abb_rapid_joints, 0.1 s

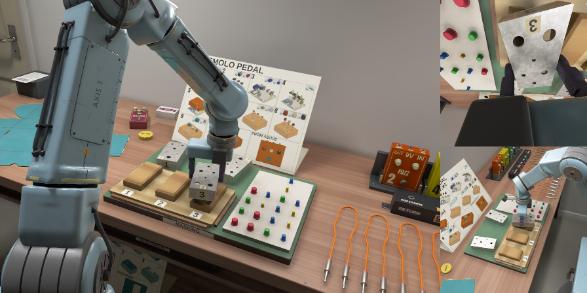R joints -23 31 -40 116 17 50 114, 500 -55 957, 1 1 -100, -29 96 1, 59. Torso joints 520. Base. Camera -200 -325 1441, 82 32 -47, 39 -92 6
MoveAbsJ [-22.8,31.3,-40.1,115.8,17.3,50.4,113.8], vmax, fine, tool0;
g_MoveTo 59.3;
Set_torso [519.8];
Set_base [0.0,0.0,0.0];

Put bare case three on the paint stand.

MoveAbsJ [-24.8,31.7,-44.4,117.9,20.3,50.3,122.7], vmax, fine, tool0;
g_MoveTo 50.0;
